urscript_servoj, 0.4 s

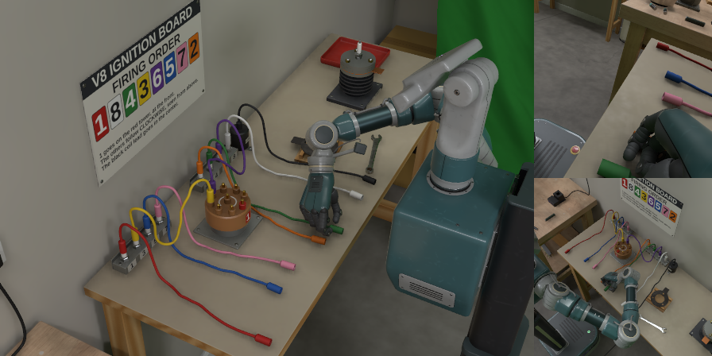R joints 52 69 -71 114 114 -72 -52, 325 -173 7, -36 -1 -93, -4 100 0, 12, tips 17 28 107, 18 66 108, 6 44 74, -10 40 66, -21 39 60. Torso joints 674. Base. Camera -128 1003 1209, 36 -68 -64, -88 -48 0
servoj([0.9122, 1.2094, -1.2348, 1.9910, 1.9857, -1.2587, -0.9003])
rq_move(222)
set_thumb([0.017, 0.028, 0.107])
set_index([0.018, 0.066, 0.108])
set_middle([0.006, 0.044, 0.074])
set_ring([-0.010, 0.040, 0.066])
set_little([-0.021, 0.039, 0.060])
set_torso([0.674])
set_base([0.000, 0.000, 0.0000])

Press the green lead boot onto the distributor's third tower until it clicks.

servoj([0.8932, 1.1942, -1.2456, 1.9756, 1.9708, -1.2595, -0.9331])
rq_move(221)
set_middle([0.006, 0.044, 0.073])
set_ring([-0.010, 0.041, 0.066])
